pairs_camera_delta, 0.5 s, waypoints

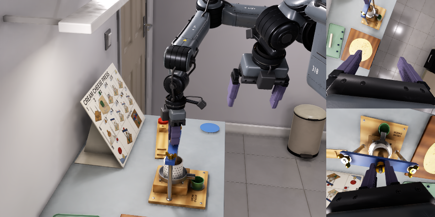R 36 103 1403, -3 90 43, 22 43 -88, 24. L 211 -20 977, -9 69 72, 100 4 8, 94. Base. Camera 907, 3 -90 -44

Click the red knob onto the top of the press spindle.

R: position x=+0 y=+0 z=+1 rotation rx=+0.0 ry=+0.5 rz=+0.2 grip=+15 | L: position x=+0 y=+0 z=+0 | base forward=+0 left=+0 turn_left=+0.0
